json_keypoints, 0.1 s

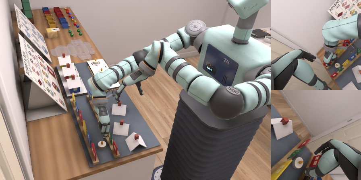R 598 -29 99, 16 0 -99, 3 100 0, 30, tips 13 10 105, 13 68 105, 5 36 62. L 497 -3 283, 0 0 -100, -100 0 0, 81, tips 13 10 103, 18 -89 104, 3 -90 105. Base. Camera 813 634 849, -37 -70 -60, -91 41 8
{"right": {"points": [578.7, -28.4, 217.3, 597.4, -53.4, 98.8, 598.8, -3.7, 99.0], "thumb": [13.2, 9.9, 104.7], "index": [13.0, 68.4, 105.2], "middle": [5.3, 36.2, 62.4]}, "left": {"points": [497.6, -2.8, 403.2, 447.0, -2.7, 283.3, 547.6, -2.6, 283.1], "thumb": [12.7, 10.3, 103.3], "index": [17.8, -89.0, 104.3], "middle": [3.4, -89.5, 105.3]}, "base": [0.0, 0.0, 0.000]}

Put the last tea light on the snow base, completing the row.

{"right": {"points": [580.7, -22.1, 194.4, 600.6, -46.9, 76.1, 600.7, 2.6, 76.1], "thumb": [13.1, 10.1, 104.7], "index": [13.0, 68.5, 105.2], "middle": [5.4, 36.2, 62.2]}, "left": {"points": [497.6, -2.6, 403.2, 447.0, -2.5, 283.4, 547.6, -2.4, 283.1]}, "base": [0.1, 0.0, 0.000]}
